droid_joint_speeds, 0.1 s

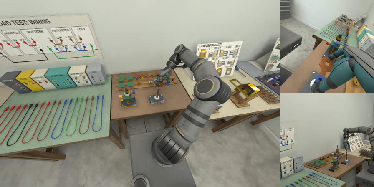R joints 58 40 56 76 4 102 -83, 406 -71 166, -39 1 -92, 3 100 0, 46, tips 13 0 105, 13 79 106, 5 37 53. Torso joints 476. Base. Head -10 52. Camera 14 145 614, 61 -11 -79, -17 -99 0

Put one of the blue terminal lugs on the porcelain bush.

[0.01, 0.02, -0.02, 0.07, -0.02, -0.07, -0.03, 0.63, 0.000, 0.000, 0.000, 0.000, 0.000, 0.000, 0.000, 0.000, 0.000, 0.000, 0.000, 0.000, 0.00, 0.00, 0.00]
